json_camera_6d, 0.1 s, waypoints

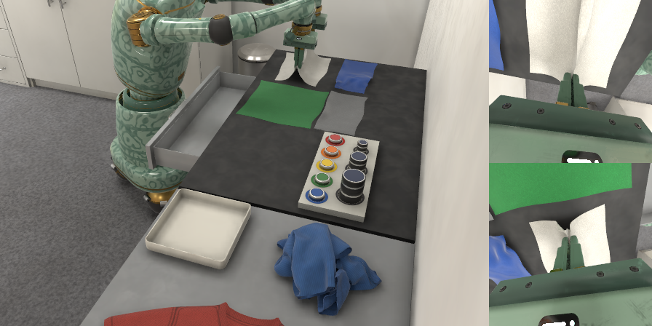R 193 -354 1634, -1 79 61, -94 -21 26, 2. L 252 -459 1765, 1 79 61, -94 -20 27, 2. Base. Camera 1553, 0 -79 -61
{"right": {"position": [0.193, -0.354, 1.634], "rotation": [-0.332, 0.569, -0.753, -0.943, -0.212, 0.256], "gripper": 0.002}, "left": {"position": [0.252, -0.459, 1.765], "rotation": [-0.333, 0.577, -0.746, -0.943, -0.197, 0.269], "gripper": 0.002}, "base": [0.000, 0.000, 0.000]}

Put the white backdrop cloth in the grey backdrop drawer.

{"right": {"position": [0.191, -0.379, 1.615], "rotation": [-0.329, 0.565, -0.756, -0.943, -0.231, 0.239], "gripper": 0.003}, "left": {"position": [0.250, -0.486, 1.745], "rotation": [-0.332, 0.583, -0.741, -0.943, -0.191, 0.273], "gripper": 0.000}, "base": [-0.001, 0.000, 0.000]}
